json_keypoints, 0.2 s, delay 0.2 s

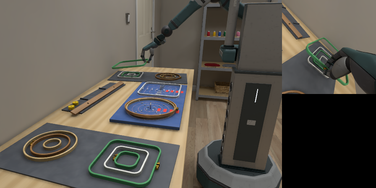R -9 681 116, -1 7 -100, -7 100 7, 8, tips 14 37 124, 21 59 126, 4 60 126. Base. Camera -1439 364 400, 91 23 -34, 24 -97 0
{"arm": {"points": [-7.2, 673.4, 235.8, -7.7, 667.5, 115.2, -9.6, 695.1, 117.0], "thumb": [14.5, 36.7, 124.0], "index": [21.2, 59.3, 125.8], "middle": [4.2, 59.5, 125.6]}, "base": [0.0, 0.0, 0.000]}

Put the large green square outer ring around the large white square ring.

{"arm": {"points": [9.0, 612.1, 257.6, 8.2, 610.5, 137.2, 7.1, 630.4, 138.6], "thumb": [16.1, 51.3, 119.2], "index": [20.4, 47.7, 121.7], "middle": [3.9, 54.0, 123.4]}}
